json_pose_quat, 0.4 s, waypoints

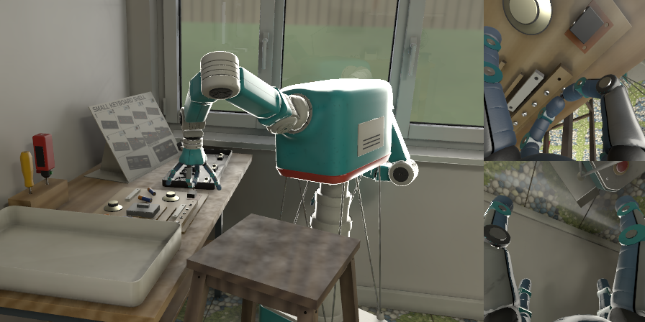R 152 -253 553, -2 2 -100, 99 13 -2, 126, tips 0 -73 123, 72 0 123, 0 72 123, -72 0 123. L 248 443 801, 0 -1 -100, 47 -88 1, 3, tips 0 8 111, 82 0 118, 0 -9 111, -82 0 119. Base. Camera -731 1392 1291, 61 -74 -29, -76 -64 3
{"right": {"position": [0.152, -0.253, 0.553], "rotation": [0.016, -0.658, -0.752, -0.001], "gripper": 0.126, "thumb": [0.000, -0.073, 0.123], "index": [0.072, 0.000, 0.123], "middle": [0.000, 0.072, 0.123], "ring": [-0.072, 0.000, 0.123]}, "left": {"position": [0.248, 0.443, 0.801], "rotation": [0.007, 0.971, 0.240, -0.001], "gripper": 0.003, "thumb": [0.000, 0.008, 0.111], "index": [0.082, 0.000, 0.118], "middle": [0.000, -0.009, 0.111], "ring": [-0.082, 0.000, 0.119]}, "base": [0.000, 0.000, 0.000]}

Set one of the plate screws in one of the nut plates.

{"right": {"rotation": [0.017, -0.658, -0.752, -0.001]}, "left": {"position": [0.290, 0.381, 0.813], "rotation": [0.006, 0.997, 0.072, -0.002], "gripper": 0.000, "thumb": [0.000, 0.001, 0.106], "index": [0.076, 0.000, 0.121], "middle": [0.000, 0.001, 0.103], "ring": [-0.076, 0.000, 0.122]}}
